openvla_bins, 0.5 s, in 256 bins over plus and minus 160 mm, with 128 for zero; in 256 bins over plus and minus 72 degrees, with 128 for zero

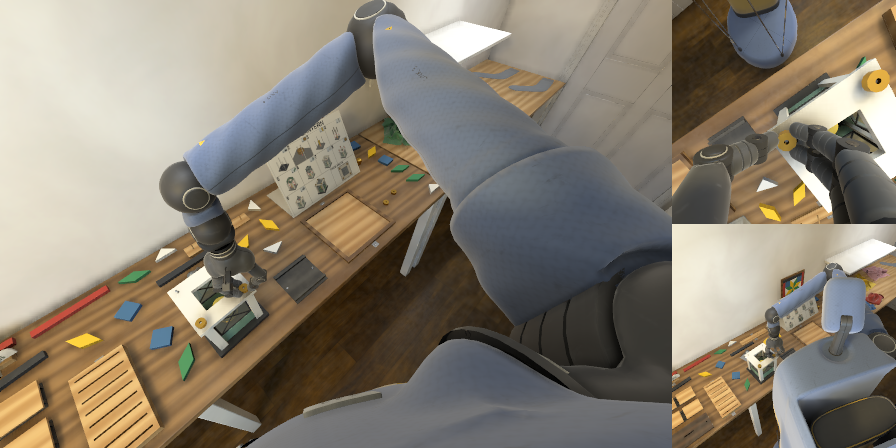R -248 169 757, 0 63 77, -99 10 -9, 12, tips 0 -18 175, 15 16 177, -15 18 178. Base. Camera 898, 0 -64 -77

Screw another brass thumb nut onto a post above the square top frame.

128 129 127 128 181 192 1 128 127 129 128 128 128 128 128 128 128 128 128
